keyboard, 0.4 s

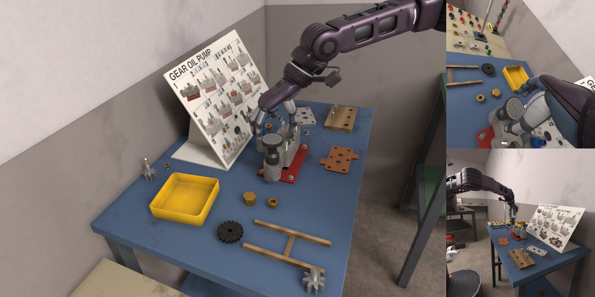R 81 357 562, 1 100 -1, -99 1 -17, 61, tips 12 2 104, 20 76 106, 5 76 105, -8 34 55, -18 33 50. Base. Camera 518, -6 57 82, 100 10 0

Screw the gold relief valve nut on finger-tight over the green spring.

> a17 r3 s32 i1 e29
